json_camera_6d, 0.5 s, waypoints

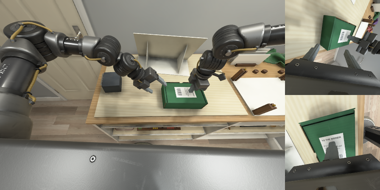R 281 -27 580, 0 54 84, -1 84 -54, 0. L 77 -39 526, 70 39 60, 71 -37 -59, 80. Base. Head 2 57. Camera 580, 0 -54 -84
{"right": {"position": [0.281, -0.027, 0.580], "rotation": [1.000, 0.007, -0.002, -0.006, 0.843, -0.539], "gripper": 0.000}, "left": {"position": [0.077, -0.039, 0.526], "rotation": [0.006, -0.843, 0.538, 0.711, -0.375, -0.594], "gripper": 0.080}, "base": [0.000, 0.000, 0.000], "head": [0.037, 1.003]}

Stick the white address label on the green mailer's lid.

{"right": {"position": [0.259, -0.019, 0.590], "rotation": [1.000, 0.010, 0.003, -0.007, 0.844, -0.537], "gripper": 0.000}, "left": {"position": [-0.020, -0.031, 0.494], "rotation": [0.015, -0.843, 0.538, 0.712, -0.369, -0.598], "gripper": 0.080}, "base": [0.000, 0.000, -0.001], "head": [0.036, 1.003]}
